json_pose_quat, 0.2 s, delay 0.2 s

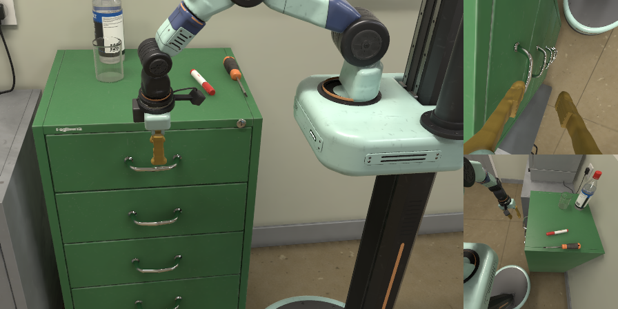R 410 -96 152, -1 -25 -97, 0 97 -25, 46. Camera 434 808 702, -16 -83 -53, -99 16 5
{"arm": {"position": [0.410, -0.096, 0.152], "rotation": [0.005, -0.001, -0.992, 0.128], "gripper": 0.046}}

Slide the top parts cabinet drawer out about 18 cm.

{"arm": {"position": [0.419, -0.137, 0.081], "rotation": [-0.001, -0.001, -0.982, 0.188], "gripper": 0.032}}
